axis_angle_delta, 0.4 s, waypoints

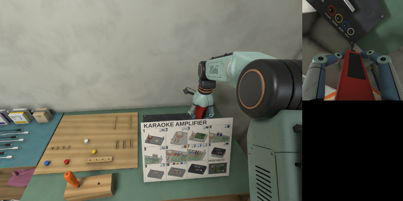R 555 -42 220, -6 -4 -100, 34 -94 2, 41, tips 0 -27 145, 25 16 146, -26 12 146. Base. Camera 55 208 762, 75 -1 -66, -2 -100 0

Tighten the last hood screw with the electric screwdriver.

position: 0.0 0.0 -1.6; rotation: -0.76 -0.55 0.35 0.1; gripper: 2.6; thumb: 0.1 3.4 -2.0; index: -4.2 -2.6 -3.5; middle: 4.3 -2.2 -3.4
base: 0.0 0.0 0.0
